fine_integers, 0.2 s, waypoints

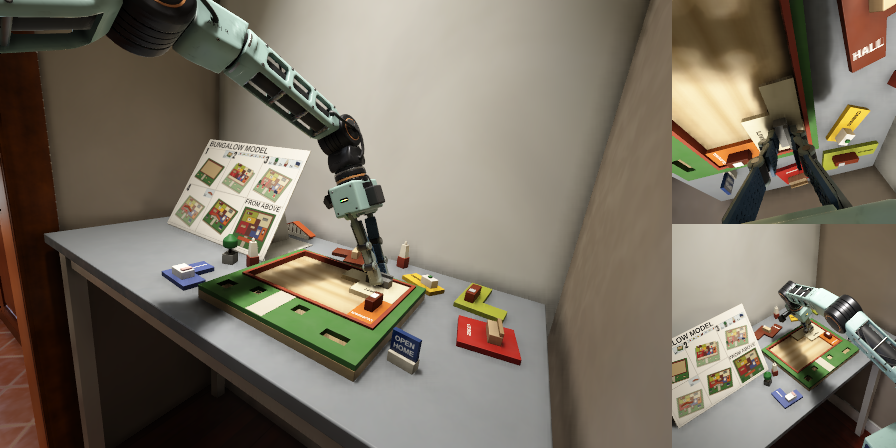R 711 -7 51, 11 -42 -90, 97 25 0, 19. Base. Camera 255 -361 283, 66 71 -24, 74 -66 10
71085,-750,5101,16847,21841,-3853,1921,0,0,0

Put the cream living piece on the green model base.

70529,-626,4602,16882,21934,-3947,0,-7,1,1
